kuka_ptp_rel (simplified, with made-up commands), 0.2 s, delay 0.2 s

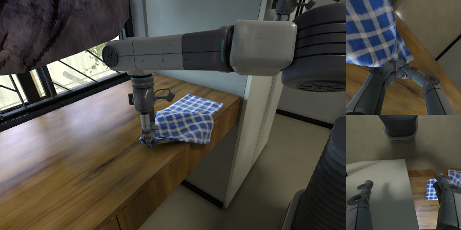R joints 145 19 -86 103 128 -97 -3, 490 22 1088, 0 0 -100, 0 100 0, 126, tips 0 -75 146, 12 74 147, -12 74 147. L joints -37 130 33 55 -65 88 124, 659 558 891, -14 14 -98, -65 74 20, 0, tips 0 7 146, 12 -5 147, -12 -5 148. Torso joints 117. Camera 310 869 1250, 54 -66 -53, -78 -62 -2

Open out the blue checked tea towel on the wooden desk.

L: PTP_REL {A1 -0.11, A2 -0.03, A3 -0.05, A4 -0.07, A5 0.04, A6 -0.12, A7 -0.08}
L: GRIP(0.6)
